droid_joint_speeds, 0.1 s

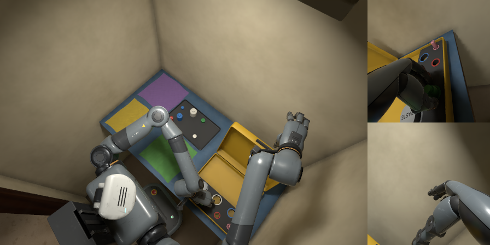R joints -30 145 61 79 122 -44 17, 648 -205 565, 44 16 -88, 83 29 47, 96, tips 17 -13 122, 29 106 123, 6 107 125, -18 107 121. L joints 104 22 -94 109 -122 47 -107, 332 -192 51, 2 -2 -100, -58 82 -3, 36, tips 17 -20 124, 26 -73 125, 6 -72 125, -13 -40 64. Torso joints 580. Camera 189 -209 1261, 27 33 -91, 77 -63 0

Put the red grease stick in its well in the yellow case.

[0.00, 0.00, 0.00, 0.00, 0.00, 0.00, 0.00, 0.00, 0.000, 0.000, 0.000, 0.000, 0.000, 0.000, 0.000, 0.000, 0.000, 0.000, 0.000, 0.000, 0.00, 0.00, 0.00, 0.00, 0.00, 0.00, 0.00, 0.63, 0.000, 0.000, 0.000, 0.000, 0.000, 0.000, 0.000, 0.000, 0.000, 0.002, -0.002, 0.010, 0.000]
